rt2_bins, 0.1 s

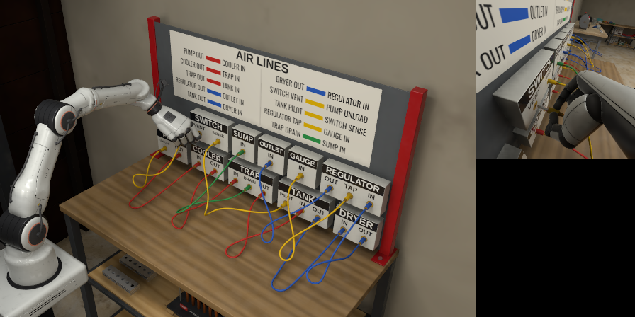R 801 -21 211, 47 -1 -89, -4 -100 0, 0, tips 27 51 154, 26 80 157, 9 64 89, -15 62 79, -31 59 72. Base. Camera -508 -1279 1251, 67 52 -53, 62 -79 0

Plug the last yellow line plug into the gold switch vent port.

0 130 128 128 128 128 128 254 128 128 128 128 128 128 128 128 128 128 128 128 128 128 128 128 128 128
